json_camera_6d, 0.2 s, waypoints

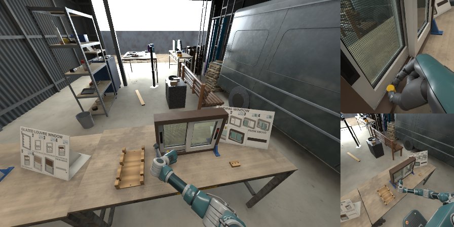R -12 274 804, -22 17 96, 94 -22 25, 7, tips 16 31 124, 16 60 125, 7 45 62, -11 43 56, -22 42 51. Base. Head -8 35. Camera 751, 0 -82 -58
{"arm": {"position": [-0.012, 0.274, 0.804], "rotation": [-0.253, -0.960, 0.116, 0.942, -0.218, 0.254], "gripper": 0.007, "thumb": [0.016, 0.031, 0.124], "index": [0.016, 0.060, 0.125], "middle": [0.007, 0.045, 0.062], "ring": [-0.011, 0.043, 0.056], "little": [-0.022, 0.042, 0.051]}, "base": [0.000, 0.000, 0.000], "head": [-0.141, 0.610]}

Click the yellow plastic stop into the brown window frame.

{"arm": {"position": [-0.003, 0.273, 0.777], "rotation": [-0.254, -0.960, 0.116, 0.942, -0.218, 0.255], "gripper": 0.012, "thumb": [0.016, 0.026, 0.124], "index": [0.016, 0.066, 0.125], "middle": [0.007, 0.045, 0.064], "ring": [-0.011, 0.042, 0.057], "little": [-0.021, 0.041, 0.051]}, "base": [0.000, 0.000, 0.000], "head": [-0.140, 0.611]}
